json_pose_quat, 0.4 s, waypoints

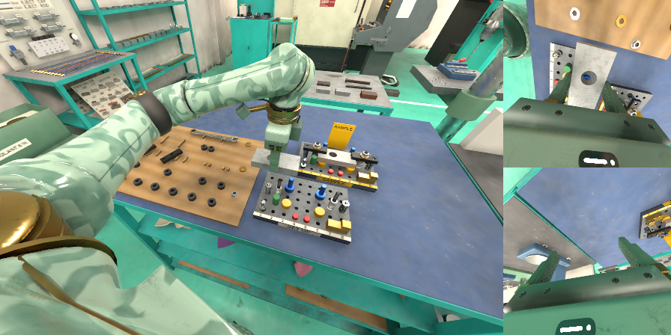R 533 -305 1059, 48 0 -87, 0 100 0, 110. L 487 178 1002, 0 0 -100, 96 27 0, 56. Base. Camera 156 44 1324, 59 38 -71, 54 -84 0
{"right": {"position": [0.533, -0.305, 1.059], "rotation": [0.250, 0.001, 0.968, 0.002], "gripper": 0.110}, "left": {"position": [0.487, 0.178, 1.002], "rotation": [0.001, 0.605, 0.796, 0.002], "gripper": 0.056}, "base": [0.000, 0.000, 0.000]}

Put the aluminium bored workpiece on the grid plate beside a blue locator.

{"right": {"rotation": [0.250, 0.001, 0.968, 0.003]}, "left": {"position": [0.486, 0.090, 0.977], "gripper": 0.046}}
